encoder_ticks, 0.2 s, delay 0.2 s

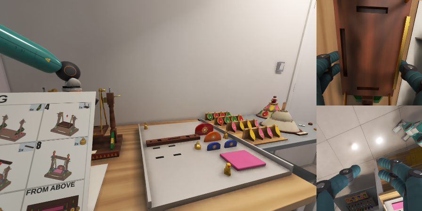R joints 4 146 -4 104 -35 70 56, 363 -407 327, 1 1 -100, -65 76 0, 29, tips 0 -24 145, 12 23 146, -12 23 147. L joints 99 128 -120 110 -82 59 -126, 228 588 96, 4 -1 -100, -53 -85 -1, 94, tips 0 56 146, 12 -55 147, -12 -55 146. Torso joints 477. Base. Head 46 11. Camera 173 67 285, 68 70 -20, 72 -70 0
2099,3711,2004,3229,1651,2849,2680,29,0,-24,145,12,23,146,-12,23,147,3176,3504,677,3302,1120,2723,611,94,0,56,146,12,-55,147,-12,-55,146,477,0,0,2048,2569,2179

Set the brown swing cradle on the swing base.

2099,3711,2003,3229,1651,2849,2679,30,0,-24,146,12,23,146,-12,23,147,3173,3494,667,3294,1127,2714,606,79,0,27,144,12,-31,146,-12,-31,146,477,0,0,2048,2567,2179
